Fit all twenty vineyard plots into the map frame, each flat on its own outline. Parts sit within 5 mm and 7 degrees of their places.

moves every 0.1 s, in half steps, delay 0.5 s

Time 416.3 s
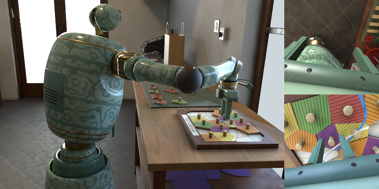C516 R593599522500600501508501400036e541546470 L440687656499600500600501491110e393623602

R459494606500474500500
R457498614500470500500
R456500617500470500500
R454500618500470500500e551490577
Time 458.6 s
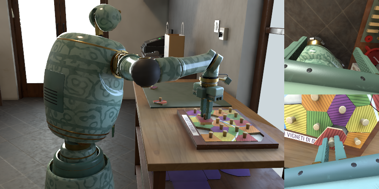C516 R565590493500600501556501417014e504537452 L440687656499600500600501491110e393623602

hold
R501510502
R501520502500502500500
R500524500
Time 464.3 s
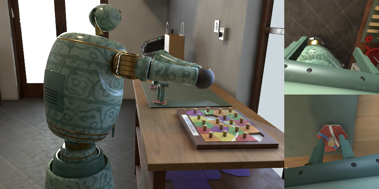C516 R526602586499600500525500403019e567557526 L440687656499600500600501491110e393623602

R505454493500494500500
R517444486500486500500
R536450470500472500500
R555462450500458500500e491492424
R574480432499442498500e481508398
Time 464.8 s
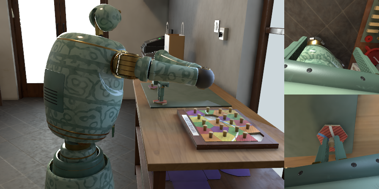C516 R526601586499600500525501403014e567557526 L440687656499600500600501491110e393623602

R587494418499430498500e468510383
R593498408497424499500e456502375
R591500402497422499500
R589500401499422498500
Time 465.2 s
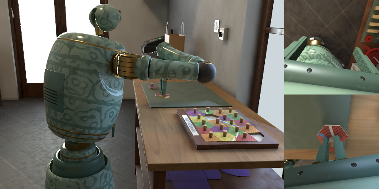C516 R530591583499600501536501407014e567550521 L440688656499600500600501491110e393623602

R587500398499422498500
R585502394499420498500
R580504397499422498500
R568506409499432498500
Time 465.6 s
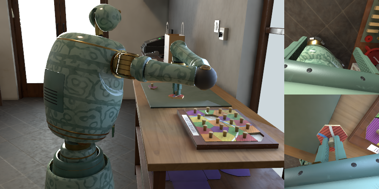C516 R547588567499600501575501433014e561551497 L440687656499600500600501491110e393623602

R555506423501444497500
R538508446499460498500e477496481
R522510467499474498500
R510510485
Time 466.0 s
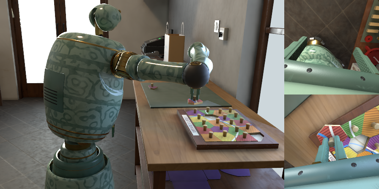C516 R566588546499600501599501484014e547543476 L440687656499600500600501491110e393623602

R501510495500496500500
R500506500
R498504501
hold
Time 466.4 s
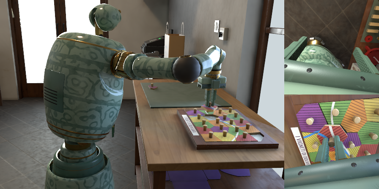C516 R578590530500600501597500525014e539538468 L440687656499600500600501491110e393623602

hold
hold
R500510500
R500520500500502500500
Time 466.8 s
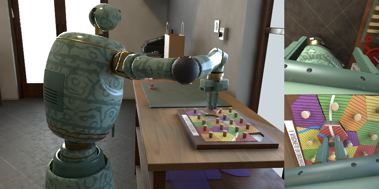C516 R579592528500600501595500530014e538538468 L440687656499600500600501491110e393623602

R500524500
R498522501
R498518501
R499514498
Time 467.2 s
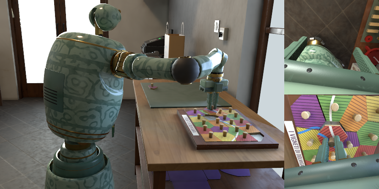C516 R579592528500600501595500530014e538538468 L440687656499600500600501491110e393623602

R500510500
R500510500
R498508501
R500504500
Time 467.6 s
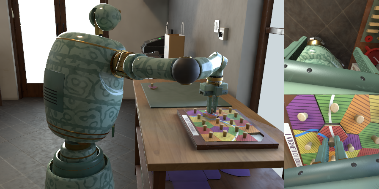C516 R579597528500600501596500529014e538538468 L440687656499600500600501491110e393623602

R500502500
hold
hold
R499500498500500500522
